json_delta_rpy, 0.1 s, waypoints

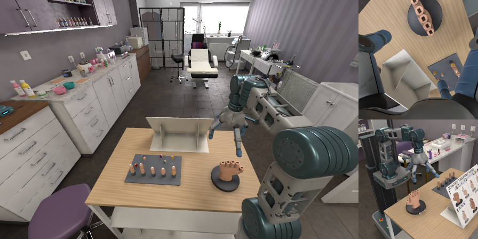R 534 1 303, 7 1 -100, -24 97 -1, 134, tips 0 -76 157, 124 0 138, 0 77 157, -124 0 138. Base. Camera 27 172 752, 80 9 -59, 11 -99 0

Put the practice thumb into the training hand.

{"arm": {"position": {"x": 51.4, "y": 34.5, "z": 12.2}, "rotation": {"roll": -1.6, "pitch": -4.7, "yaw": 15.1}, "grip": 0.70, "thumb": {"thumb_x": 0.0, "thumb_y": 12.9, "thumb_z": 0.1}, "index": {"index_x": 0.2, "index_y": 0.0, "index_z": -0.4}, "middle": {"middle_x": 0.0, "middle_y": -12.0, "middle_z": 0.0}, "ring": {"ring_x": -0.2, "ring_y": 0.0, "ring_z": -0.4}}, "base": {"forward": -0.2, "left": 0.0, "turn_left": 0.0}}
